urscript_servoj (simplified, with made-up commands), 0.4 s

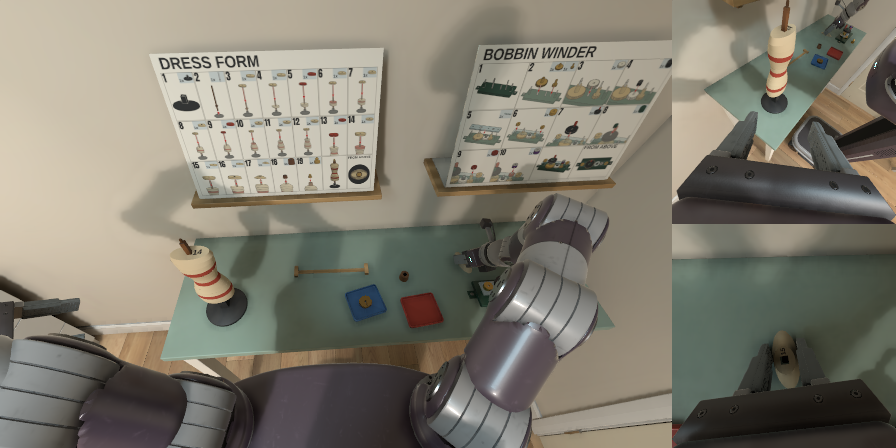R joints 40 52 27 77 -102 -24 -127, 498 -434 18, 48 12 -87, 24 -97 0, 36. L joints 80 32 12 90 -148 -90 -151, 232 470 277, 42 -67 -61, -85 -53 0, 71. Torso joints 730. Base. Camera 18 -3 800, 63 -3 -77, -4 -100 0
right: servoj([0.6899, 0.9090, 0.4717, 1.3475, -1.7728, -0.4193, -2.2117])
right: rq_move(159)
left: servoj([1.3932, 0.5584, 0.2137, 1.5695, -2.5792, -1.5666, -2.6370])
left: rq_move(62)
set_torso([0.730])
set_base([0.000, 0.000, 0.0000])

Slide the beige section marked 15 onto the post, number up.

right: servoj([0.6863, 0.8227, 0.4948, 1.4159, -1.7712, -0.4226, -2.2275])
right: rq_move(164)
